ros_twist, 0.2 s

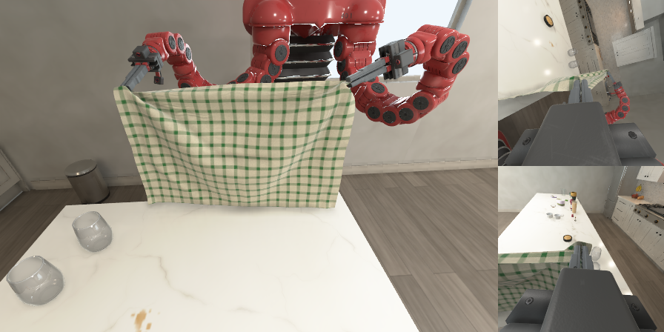R 493 -593 422, 93 -20 -31, -21 -98 -1, 2. L 554 -26 432, 27 -91 -31, -19 -37 91, 2. Camera 1119 -306 582, -82 3 -57, 5 100 -2

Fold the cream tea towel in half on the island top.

right_twist: {linear: {x: 0.185, y: -0.001, z: -0.134}, angular: {x: -0.04, y: 0.00, z: -0.20}}
right_gripper: {position: 0.000}
left_twist: {linear: {x: 0.179, y: 0.000, z: -0.130}, angular: {x: 0.20, y: -0.49, z: 0.40}}
left_gripper: {position: 0.000}
